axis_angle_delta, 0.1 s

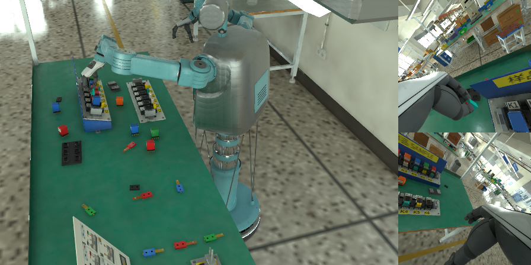R 441 -320 1076, 0 0 -100, 100 0 0, 96, tips 15 -11 123, 21 104 124, 4 105 125. L 587 311 1028, 0 0 -100, -26 -97 0, 8, tips 15 -36 124, 21 -58 125, 4 -59 125. Base. Camera -593 1570 1993, 35 -73 -59, -89 -45 3

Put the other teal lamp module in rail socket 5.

right position: 0.0 0.0 0.0; thumb: -0.1 -0.1 0.0; middle: 0.0 0.1 0.0
left position: 0.0 0.0 0.0; rotation: -0.88 0.29 -0.38 0.1; gripper: 0.0; thumb: 0.1 -1.1 -0.3; index: -0.1 0.8 -0.4; middle: 0.0 0.4 -0.2
base: 0.0 -0.3 -0.5
